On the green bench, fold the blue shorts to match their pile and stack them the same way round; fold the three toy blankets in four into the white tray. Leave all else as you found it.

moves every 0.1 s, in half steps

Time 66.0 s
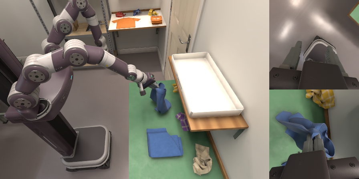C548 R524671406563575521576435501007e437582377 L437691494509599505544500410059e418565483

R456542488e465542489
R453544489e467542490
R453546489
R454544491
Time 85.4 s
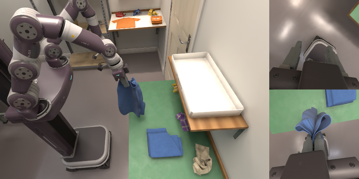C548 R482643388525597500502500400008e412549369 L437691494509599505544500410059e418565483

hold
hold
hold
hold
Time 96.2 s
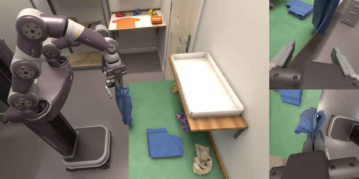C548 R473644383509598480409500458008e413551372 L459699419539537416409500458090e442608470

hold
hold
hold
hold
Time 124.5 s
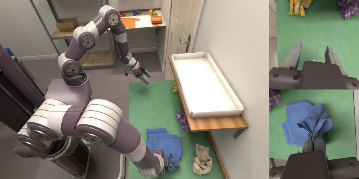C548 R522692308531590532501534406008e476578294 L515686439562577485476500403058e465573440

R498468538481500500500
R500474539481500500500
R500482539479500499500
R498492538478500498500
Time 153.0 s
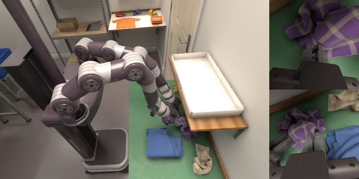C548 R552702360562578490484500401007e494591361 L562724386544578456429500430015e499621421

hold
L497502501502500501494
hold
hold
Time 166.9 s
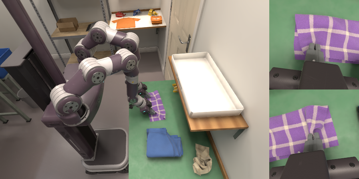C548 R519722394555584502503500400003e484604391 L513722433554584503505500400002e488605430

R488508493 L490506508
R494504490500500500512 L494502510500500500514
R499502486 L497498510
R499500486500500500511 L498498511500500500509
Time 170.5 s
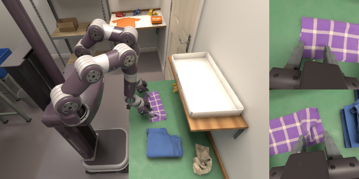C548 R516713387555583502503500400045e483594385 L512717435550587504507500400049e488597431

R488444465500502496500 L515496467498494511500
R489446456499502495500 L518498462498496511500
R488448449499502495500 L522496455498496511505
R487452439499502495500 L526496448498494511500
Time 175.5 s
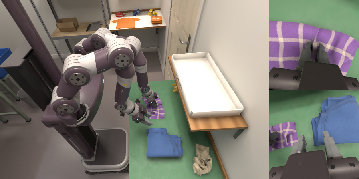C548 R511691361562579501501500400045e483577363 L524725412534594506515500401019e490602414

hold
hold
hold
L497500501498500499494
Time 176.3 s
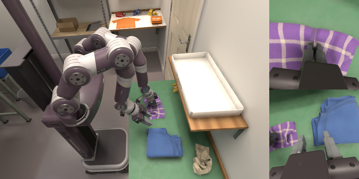C548 R511691361562579501501500400045e483577363 L524725412534594505515500401010e490602415

L497500501500500500495
hold
hold
hold
L497500501500500500490
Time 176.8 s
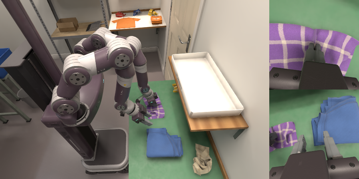C548 R511691361562579501501500400045e483577363 L524725412534594505515500401004e490602415

hold
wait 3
R497496501e499498497 L497498501e503500499
R497490501e499490497 L497492501e504492500
R497478501e501478498 L497480501e503480499
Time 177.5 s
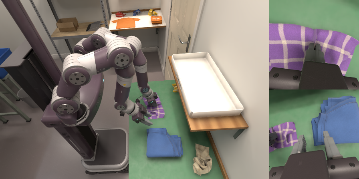C548 R511690361562579501501500400045e482576363 L524724412534594505515500401003e490602414

R498466499e501468498 L497468501e500470500
R497456501e497458498 L497456501e499460502
R497454501e495456497 L497452501e499456502
R497458501e497458498 L499456502e499460502
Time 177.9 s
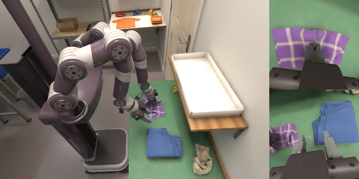C548 R511682361562579501501500400045e482568362 L524716412534594505515500401003e490594414

R500464500e501464498 L499464502e500466500
R500466500e501466498 L500466500e500468500
R499468502e503470499 L498468499e501470498
R497466501e500468500 L497466501e501468498
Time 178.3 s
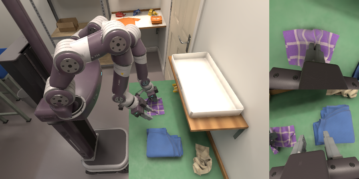C548 R511675361562579501501500400045e482560362 L524709412534594505515500401003e490587414

R497464501e500466500 L497464501e500466500
R497464501e501466498 L499464502e500466500
R497468501e503470499 L497468501e502470501
R500466500e501466498 L497466501e500468500
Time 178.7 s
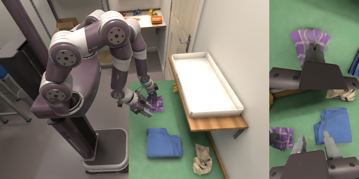C548 R511668361562579501501500400045e482553362 L524702413534594505515500401003e490580415

R500464500e501466498 L498464499e500466500
R497462501e500464500 L500462500e500466500
R497466501e500468500 L497466501e502468501
R497468501e501470498 L497468501e502470501
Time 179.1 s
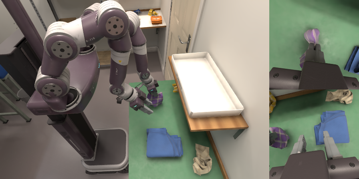C548 R511660361562579501501500400045e481546362 L524695412534594505515500401003e490572415

R497468501e503470499 L497468501e502470501
R497466501e503468499 L499466502e500468500
R497464501e501466498 L499464502e500466500
R497464501e499466497 L497464501e500466500
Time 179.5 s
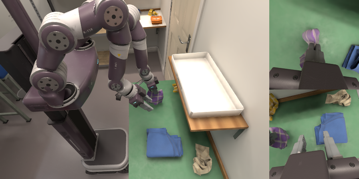C548 R511654361562579501501500400045e482539362 L524688413534594505515500401003e490566415

R497468501e501470498 L497466501e501470498
R499470502e503472499 L497468501e500472500
R500470500e503470499 L497470501e500472500
R498468499e501468498 L498468499e500470500
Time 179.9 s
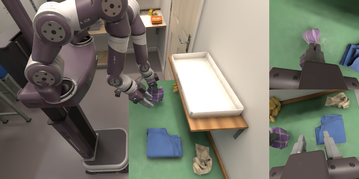C548 R511648361562579501501500400045e482533362 L524682413534594505515500401003e490559415

R497468501e499468497 L498468499e503470499
R497468501e500468500 L499468502e502470501
R497468501e501470498 L497470501e502472501
R497470501e503472499 L497470501e503472499
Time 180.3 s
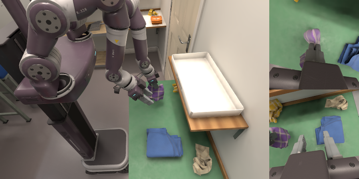C548 R511642361562579501501500400045e482527362 L524676413534594505515500401003e490553415

R497478501e509478501 L497478501e503478499
R497488501e509490501 L499486502e502488501
hold
L497498501
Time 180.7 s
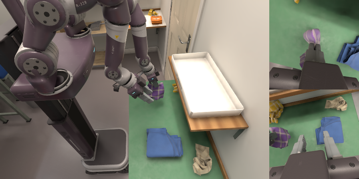C548 R511638361562579501501500400045e483524363 L524673413534594505515500401003e490550414

hold
hold
hold
hold
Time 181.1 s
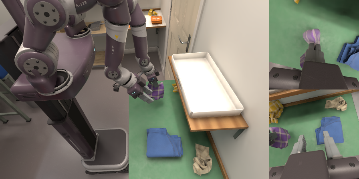C548 R511638361562579501501500400045e483524363 L524673413534594505515500401003e490550414

hold
hold
hold
hold
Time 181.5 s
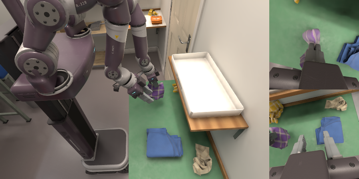C548 R511638361562579501501500400045e483524363 L524673413534594505515500401003e490550414

hold
hold
hold
hold
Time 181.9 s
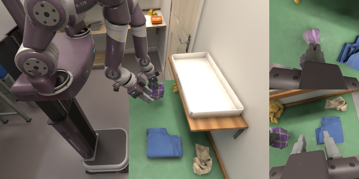C548 R511638361562579501501500400045e483524363 L524673413534594505515500401003e490550414

hold
L493466500503500499500
L487432499508498498500
L487414499511498497500
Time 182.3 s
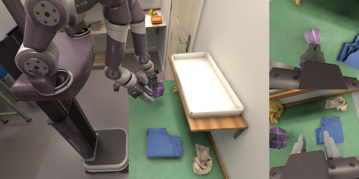C548 R511638361562579501501500400045e483524363 L524668412534594506515501401003e489544413

L487414502511498497500
L491414504511498497500
L493416503510498499500
L495416501510498499500
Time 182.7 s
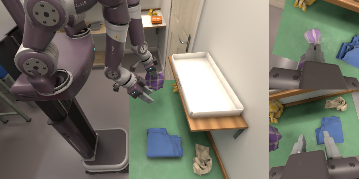C548 R511638361562579501501500400045e483524363 L522651413536592514516508402003e484528412

L496416502511498497500
L495416504511498497500
L497416505511500497500
L500412504511500497500
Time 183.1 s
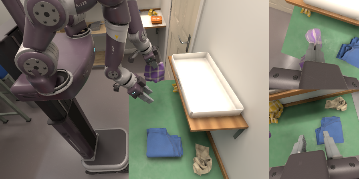C548 R511638361562579501501500400045e483524363 L521634413538590520517515403003e476515412

L502408504509498496500
L504404505508498498500
L509400505508500498500
L515402506508500498500
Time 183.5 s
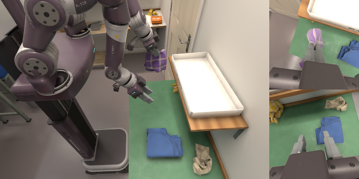C548 R511638361562579501501500400045e483524363 L523612414540588526518521404003e466503416

L517408507509498496500
L521422508509498496500
L525438505508500498500
L535458504507500497500
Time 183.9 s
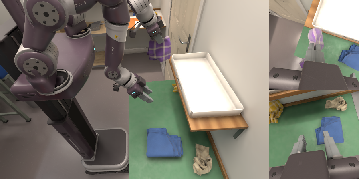C548 R511638361562579501501500400045e483524363 L527598415541586531518525405003e460498420

L545474503
L562482502502502497500
L574486500501504498500
L588488501
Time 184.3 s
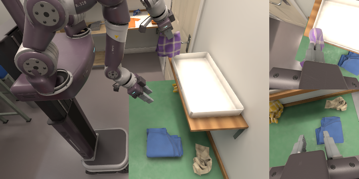C548 R511638361562579501501500400045e483524363 L540592415542585532518527405003e465501420

L594488502502502497500
L592490501500504496500
L585494502
L575508503
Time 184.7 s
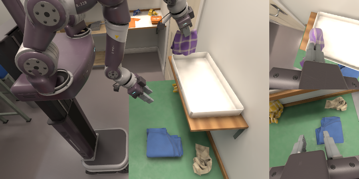C548 R511638361562579501501500400045e483524363 L557591415543585532516527405003e476511419

L566524502501502498500
L559546502
L551560500500500500500
L530544501
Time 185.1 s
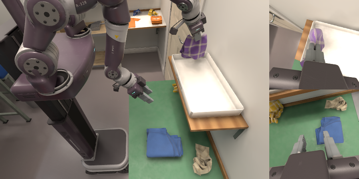C548 R511638361562579501501500400045e483524363 L572600415542585532516528405003e487524418

L509518501
hold
hold
hold
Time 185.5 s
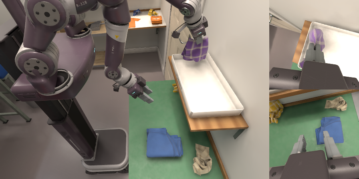C548 R511638361562579501501500400045e483524363 L574602415543585532516527405003e488526418

hold
hold
hold
hold
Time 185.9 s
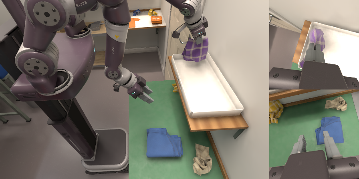C548 R511638361562579501501500400045e483524363 L574602415543585532516527405003e488527418

R497498501
hold
hold
hold
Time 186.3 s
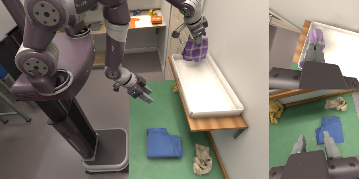C548 R511638361562579501501500400045e483524363 L574602415543585532516527405003e488527418

hold
hold
hold
L496512507
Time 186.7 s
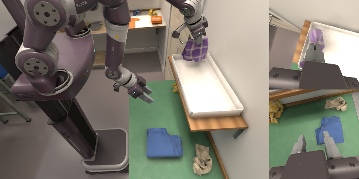C548 R511638361562579501501500400045e483524363 L574602415543585532516527405003e488527418

L495526513
L492532521
L491528523
L491524511
